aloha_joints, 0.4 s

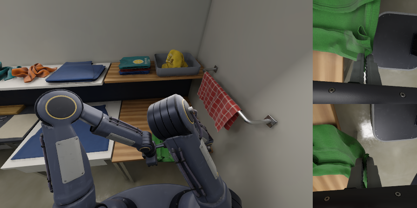R joints -54 56 -77 137 73 55 16, 297 -165 883, 0 31 -95, -100 0 0, 6. L joints -12 44 28 126 -57 31 -2, 298 -21 884, 0 -21 -98, -100 0 0, 3. Torso joints 534. Base. Head -5 43. Camera 55 -7 1553, 72 -6 -69, -8 -100 0
[-0.217, 0.768, 0.481, 2.201, -0.996, 0.538, -0.041, 0.03, -0.937, 0.973, -1.340, 2.397, 1.270, 0.964, 0.274, 0.05, 0.534, 0.000, 0.000, 0.000, -0.082, 0.758]

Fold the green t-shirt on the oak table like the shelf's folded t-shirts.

[-0.099, 0.744, 0.604, 2.049, -0.840, 0.720, -0.268, 0.01, -0.986, 0.968, -1.434, 2.226, 1.119, 1.088, 0.481, 0.06, 0.534, 0.000, 0.000, 0.000, -0.080, 0.759]
